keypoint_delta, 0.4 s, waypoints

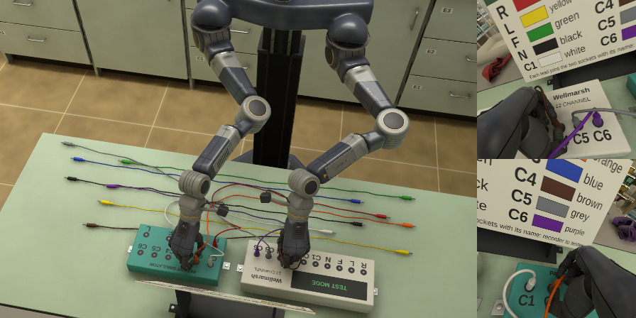R -112 1364 674, 21 97 -12, -50 0 -87, 6, tips 18 32 106, 18 62 108, 7 44 74, -10 40 66, -21 39 59. L 131 1351 682, -24 97 0, -10 -2 99, 6, tips 17 -32 106, 18 -63 108, 7 -43 74, -10 -41 66, -22 -39 60. Base. Camera 1427, 1 80 61, 100 -1 0

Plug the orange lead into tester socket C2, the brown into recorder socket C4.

R502501500t500500500i500499500m500500500r500500500l500500500 L500500500t500500500i501500500m500500500r500500500l501500499 B500500500
